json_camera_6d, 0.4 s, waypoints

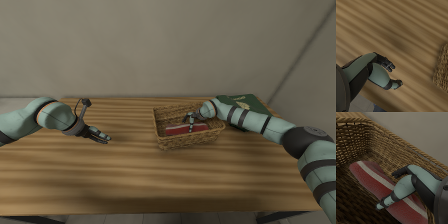R 109 80 663, -30 85 44, -27 -52 81, 81, tips 13 -9 104, 17 86 105, 3 87 105. L -252 112 468, 77 49 41, 61 -34 -72, 35, tips 13 -15 104, 17 -63 105, 3 -63 105. Base. Head 0 30. Camera 542, 0 -77 -64
{"right": {"position": [0.109, 0.080, 0.663], "rotation": [-0.915, -0.130, -0.383, -0.267, -0.515, 0.814], "gripper": 0.081, "thumb": [0.013, -0.009, 0.104], "index": [0.017, 0.086, 0.105], "middle": [0.003, 0.087, 0.105]}, "left": {"position": [-0.252, 0.112, 0.468], "rotation": [0.216, -0.802, 0.557, 0.606, -0.338, -0.720], "gripper": 0.035, "thumb": [0.013, -0.015, 0.104], "index": [0.017, -0.063, 0.105], "middle": [0.003, -0.063, 0.105]}, "base": [0.000, 0.000, 0.000], "head": [-0.001, 0.523]}

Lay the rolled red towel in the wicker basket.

{"right": {"position": [0.111, -0.013, 0.573], "rotation": [-0.916, -0.123, -0.383, -0.266, -0.528, 0.806], "gripper": 0.081, "thumb": [0.013, -0.010, 0.104], "index": [0.017, 0.087, 0.105], "middle": [0.004, 0.088, 0.105]}, "left": {"position": [-0.252, 0.112, 0.468], "rotation": [0.216, -0.802, 0.558, 0.605, -0.338, -0.721], "gripper": 0.035, "thumb": [0.013, -0.015, 0.104], "index": [0.017, -0.063, 0.105], "middle": [0.003, -0.064, 0.105]}, "base": [0.000, 0.000, 0.000], "head": [-0.001, 0.525]}
